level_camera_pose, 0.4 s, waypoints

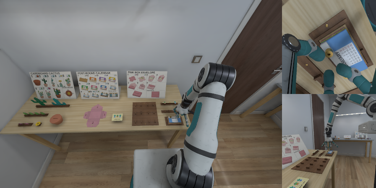R 351 870 499, 0 100 0, -100 0 -6, 26, tips 0 -24 133, 112 -36 130, 12 16 133, -12 16 133, -112 -36 129. Base. Camera 936, 0 75 66, 100 0 0
R588717375500600500400500494026t500500500i500500500m500500500r500500500l500500500 B500500500

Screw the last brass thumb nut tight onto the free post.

R588718375500600500438500422024t500504499m499498499r501500499
